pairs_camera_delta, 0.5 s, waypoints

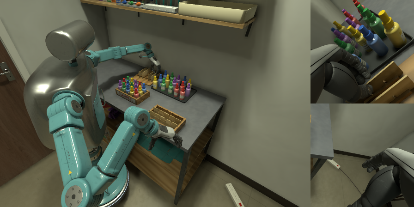R 38 178 684, -1 78 62, 98 -11 15, 96, tips 15 -12 123, 21 106 124, 4 106 125. L 3 -273 1430, -1 78 62, -83 -36 43, 10, tips 15 -34 124, 24 -59 125, 7 -59 125. Base. Camera 752, 1 -78 -62

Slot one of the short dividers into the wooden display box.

R: position x=+0 y=+0 z=+0 | L: position x=+0 y=+12 z=+9 rotation rx=+0.1 ry=-0.1 rz=+0.1 grip=-10 thumb thumb_x=+0 thumb_y=-7 thumb_z=+1 index index_x=+0 index_y=+8 index_z=+0 middle middle_x=+0 middle_y=+7 middle_z=+0 | base forward=+0 left=+0 turn_left=+0.0
